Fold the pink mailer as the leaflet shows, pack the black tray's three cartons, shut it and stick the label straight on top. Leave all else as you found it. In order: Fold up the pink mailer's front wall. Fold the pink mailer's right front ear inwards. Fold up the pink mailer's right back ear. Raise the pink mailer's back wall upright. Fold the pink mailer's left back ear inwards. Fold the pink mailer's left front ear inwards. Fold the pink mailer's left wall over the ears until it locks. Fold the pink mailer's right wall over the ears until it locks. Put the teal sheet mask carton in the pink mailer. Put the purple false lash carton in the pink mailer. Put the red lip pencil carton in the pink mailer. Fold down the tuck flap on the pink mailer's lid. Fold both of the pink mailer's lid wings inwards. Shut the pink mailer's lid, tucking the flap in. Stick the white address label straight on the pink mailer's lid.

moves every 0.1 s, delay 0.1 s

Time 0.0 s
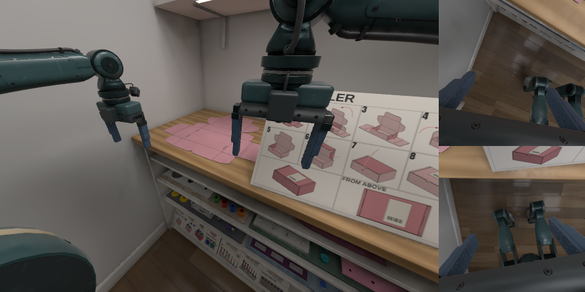C531 R522541303501600500595499468110e586499266 L431559350500600501595500468110e389512287 E519531

hold
R500499500 L500499500
R500495500e500495500 L500495500e500495500
R500490500e500490500 L500490500e500490500
R500486500e500486500 L500486500e500486500
R500483500e500483500 L500483500e500483500
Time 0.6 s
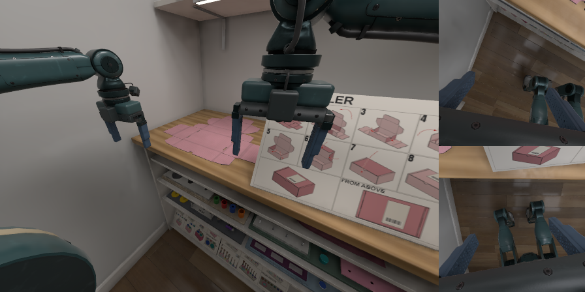C531 R522541303501600500595499468110e586498266 L431559350500600501595500468110e389511287 E519531

R500479500e499480500 L500479500e500480500
R500475500e499478499 L500475500e501478500
R500475500e499478500 L500475500e501478500
R500479500e500479500 L500479500e500479500
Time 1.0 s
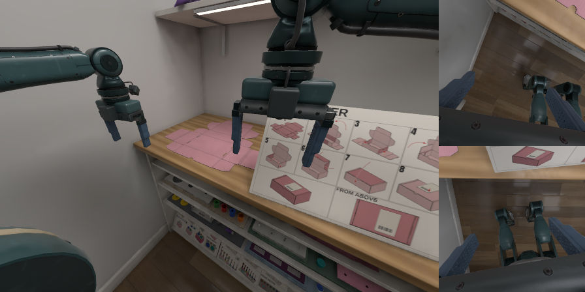C531 R522539303501600500595499468110e586499266 L431558350500600501595500468110e389511287 E519531

R500481500e500480500 L500481500e500479500
R500481500e500480500 L500481500e500480500
R500479500e500480500 L500479500e500480500
R500480500e500480500 L500480500e500480500
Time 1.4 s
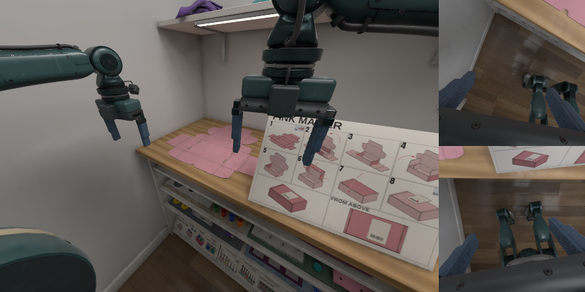C531 R522539303501600500595499468110e586498266 L431558350500600501595500468110e389510287 E519531

R500480500e500480500 L500480500e500480500
R500481500e500480500 L500480500e500480500
R500481500e500480500 L500481500e500480500
R500480500e500480500 L500480500e500480500
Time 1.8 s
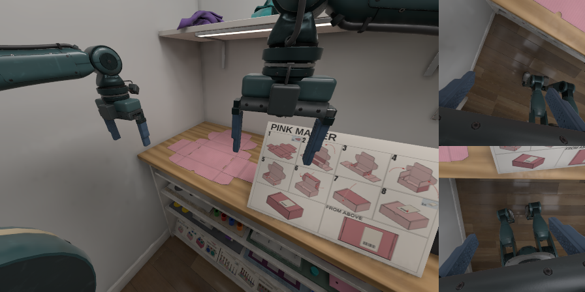C531 R522539303501600500595499468110e586498266 L431558350500600501595500468110e389510287 E519531

R500480500e500480500 L500480500e500480500
R500481500e500481500 L500481500e500480500
R500480500e500481500 L500481500e500480500
R500481500e500481500 L500481500e500481500
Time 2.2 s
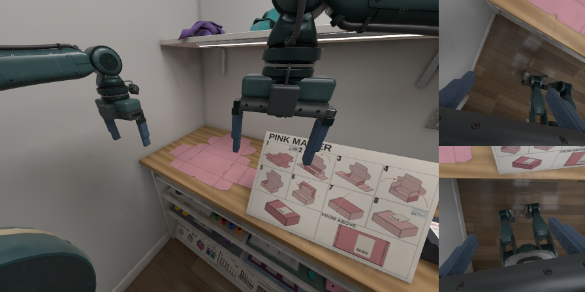C531 R522539303501600500595499468110e586498266 L431558350500600501595500468110e389510287 E519531

R500482500e500481500 L500482500e499482500
R500482500e500481500 L500482500e499481500
R500480500e500480500 L500479500e500480500
R500480500e500480500 L500479500e500480500
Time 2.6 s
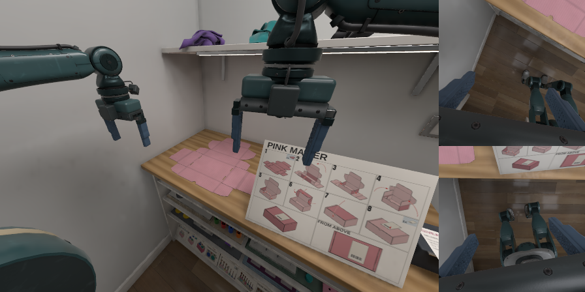C531 R522539303501600500595499468110e586498266 L431558350500600501595500468110e389510287 E519531

R500480500e500480500 L500481500e500480500
R500480500e500480500 L500481500e500480500
R500481500e500481500 L500481500e500480500
R500481500e500481500 L500481500e500481500
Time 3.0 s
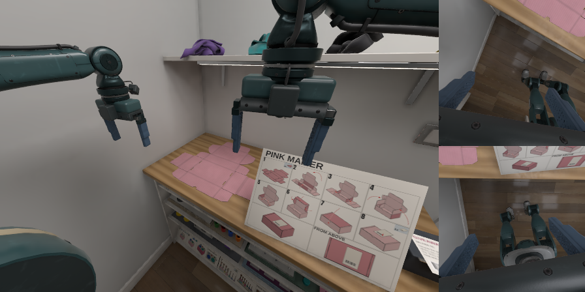C531 R522539303501600500595499468110e586498266 L431558350500600501595500468110e389510287 E519531

R500483500e501482501 L500482500e499482500
R500486500e502482501 L500486500e499483501
R500491500e501487501 L500492500e499488500
L500497500
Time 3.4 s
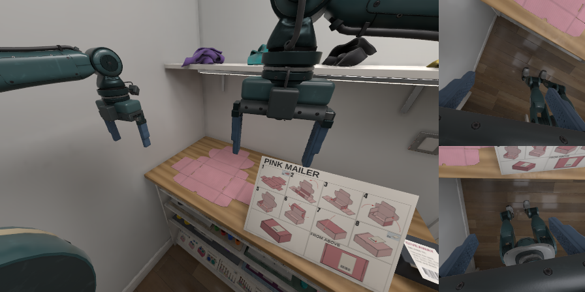C531 R522541303501600500595499468110e586499266 L431559350500600501595500468110e389511288 E519531

hold
hold
hold
hold
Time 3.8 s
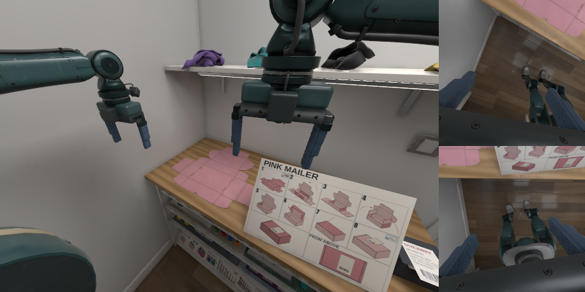C531 R522541303501600500595499468110e586499266 L431559350500600501595500468110e389512287 E519531

hold
L499500500
L495502500500499500500
L489505499500497500500
L483508498500496500500
L479512497499495499500
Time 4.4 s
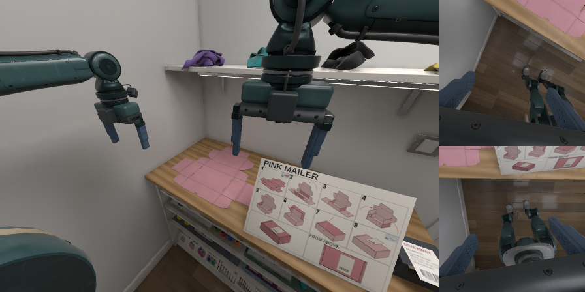C531 R522541303501600500595499468110e586499266 L427561349500600501596500471110e386515286 E519531

L475517496499493499500
L473522495499492499500
L473528494498492499500e485529490
L476533492497493498500e486533490
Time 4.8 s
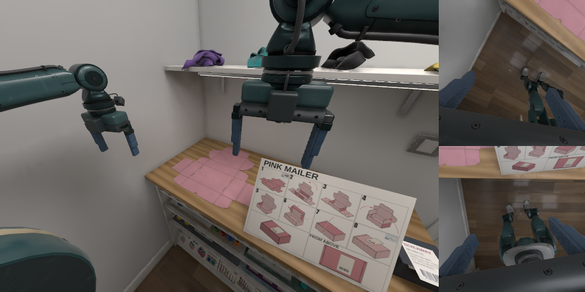C531 R522541303501600500595500468110e586499266 L416569348502600499598498481110e379526282 E519531

L481538491496494498500e488538492
L488544491495495498500e491545495
Re499499500 L497548491495496498500e496549498
L507550492495498497500e501552501
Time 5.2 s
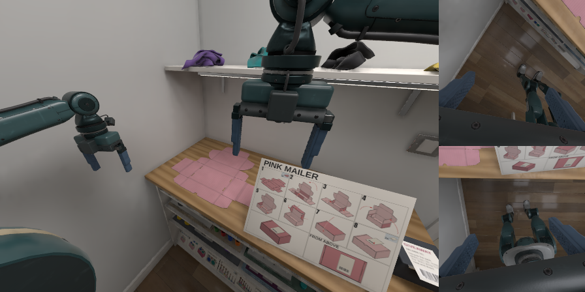C531 R522541303501600500595500468110e586499266 L409588344506600493599493490110e375546279 E519531

L519548495496501497500e507552506
L529548495496503498500e514552511
L540543498497505498500e520551514
L549538500498507498500e526547518
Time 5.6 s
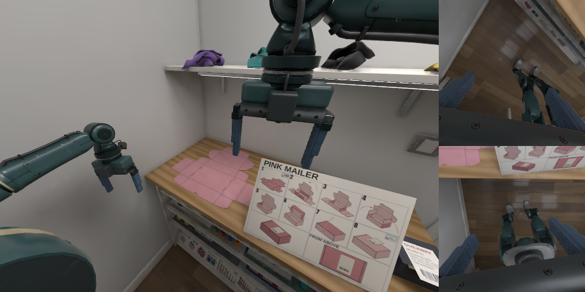C531 R522541303501600500595499468110e586499266 L417606342509599487599489489110e379563282 E519531

L556531501499509498500e532542522
L562524502501511499500e536537524
L564516503503512500500e539531524
L566509503504512500500
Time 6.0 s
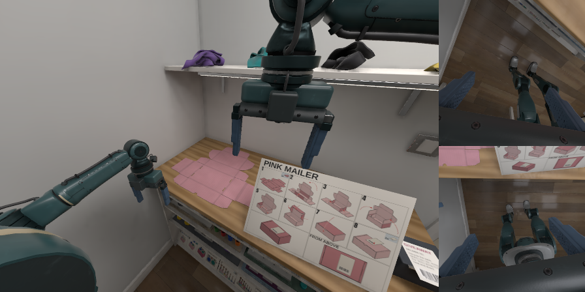C531 R522541303501600500595499468110e586499266 L445621342509598485596487474110e397585294 E519531

L565502502505512500500
L561497500507512500500
L556493499508511500500
L551490498508510501500
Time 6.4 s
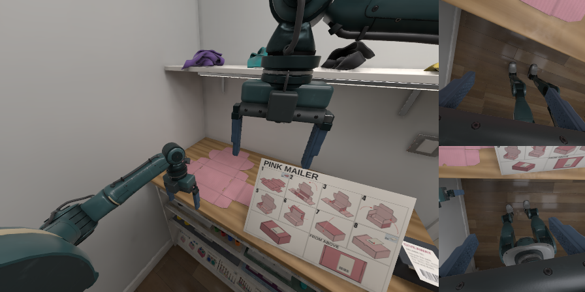C531 R522541303501600500595499468110e586499266 L472622343506599492589491456110e415591304 E519531

L544489498507509501500
L537490498506508500500
L529491497506506500500
L522492497505504500500
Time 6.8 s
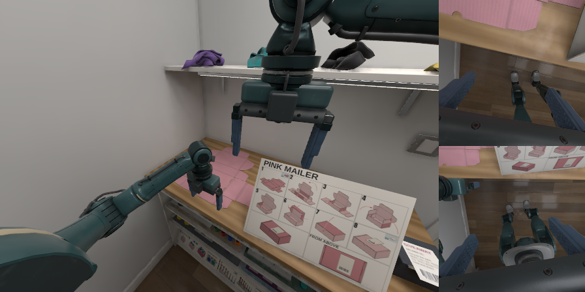C531 R522541303501600500595499468110e586499266 L491617342504600502583498444110e427592309 E519531

L514494498503503500500
L506498499
hold
L500500501
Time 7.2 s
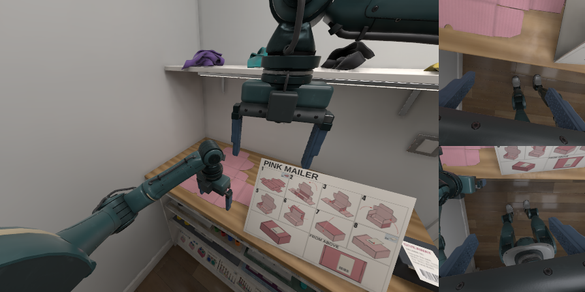C531 R522541303501600500595499468110e586499266 L496615341504600506581500441110e430591311 E519531

hold
hold
hold
R498501499499501501500
R495502497498504504500
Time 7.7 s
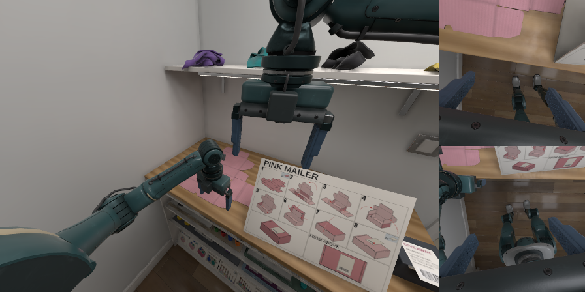C531 R522541303501600500595500468110e586499266 L496615341504600506581500441110e430591311 E519531

R492503496497507507500
R489504494496509509500e506501497
R485504492495512512500e507500496
R482503491492515514500e509502496
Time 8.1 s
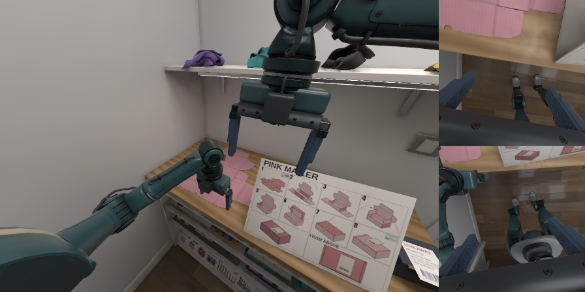C531 R518543301489599496590508457110e589500266 L496615341504600506581500441110e430591310 E519531

R479502490489519516500e511504497
R477500489487522518500e513505496
R475496489484525520500e514506495
R474492490480529521500e515507494
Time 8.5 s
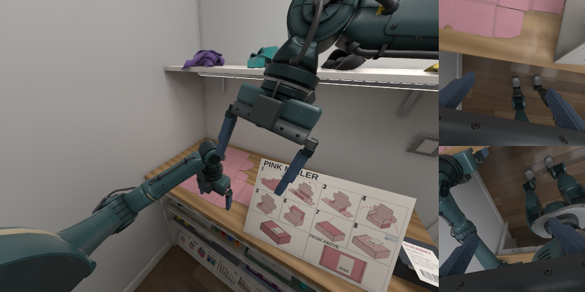C531 R508543296462591487569519430110e594502264 L496615341504600506581500441110e430591310 E519531

R474487494476531522500e516508494
R476482499471534523500e517508493
R479478504466536523500e518509492
R484476511462538524500e518510491
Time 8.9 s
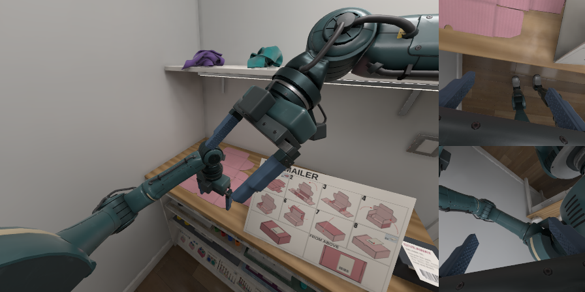C531 R498538294431571483529505404110e599505262 L496615341504600506581500441110e430591310 E519531

R491475519458539524500e519511490
R499477527454540524500e519511489
R508482535450540525500e519512488
R518489541447541526500
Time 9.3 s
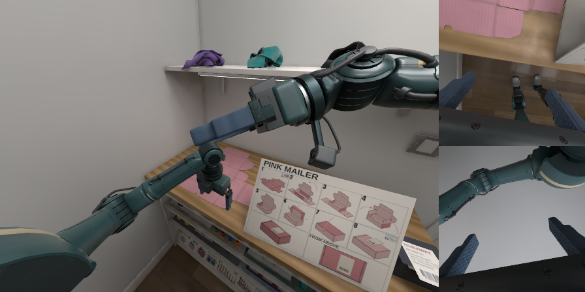C531 R494526303405530504478438425110e608510256 L496615341504600506581500441110e430591310 E519531

R528500544446540527500
R538512544445540527500
R546525542444540528500
R552537535445541528500
